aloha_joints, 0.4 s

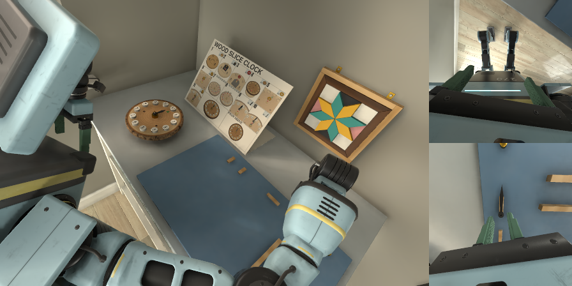R joints 140 84 -90 74 -92 102 -89, 447 -665 52, 1 1 -100, -98 20 -1, 28. L joints 142 6 -69 107 -48 100 -82, 284 -26 176, -38 1 -93, -22 -97 8, 110. Torso joints 226. Base. Camera 62 -487 624, 66 20 -73, 41 -91 12
[2.471, 0.109, -1.211, 1.867, -0.834, 1.740, -1.433, 1.00, 2.442, 1.474, -1.563, 1.289, -1.605, 1.781, -1.555, 0.26, 0.226, 0.000, 0.000, 0.000]

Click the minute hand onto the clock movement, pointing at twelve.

[2.471, 0.109, -1.211, 1.867, -0.834, 1.740, -1.433, 1.00, 2.407, 1.486, -1.575, 1.309, -1.594, 1.735, -1.554, 0.26, 0.226, 0.000, 0.000, 0.000]
